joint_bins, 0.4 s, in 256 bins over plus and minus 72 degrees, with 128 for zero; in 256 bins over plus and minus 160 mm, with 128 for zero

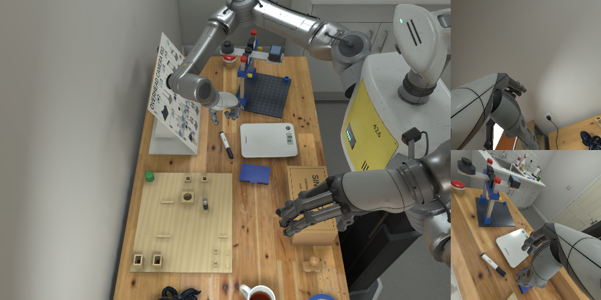R joints 69 68 -80 102 -77 104 30, 440 -318 230, 3 -1 -100, -95 -32 -3, 47, tips 13 19 134, 26 82 135, 7 82 135, -11 44 71. L joints 62 106 5 133 -87 88 -122, 384 288 659, 49 3 -87, -87 -1 -49, 104, tips 9 10 133, 25 -112 135, 6 -113 135, -11 -113 131. Torso joints 925. Base. Camera 571 541 1229, -9 -58 -81, -99 16 0

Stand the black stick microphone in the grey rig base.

136 102 117 112 125 125 123 117 128 128 128 128 128 128 128 128 128 128 128 128 128 128 129 128 128 128 128 255 128 128 128 128 128 128 128 128 128 128 128 128 128 128 128 128
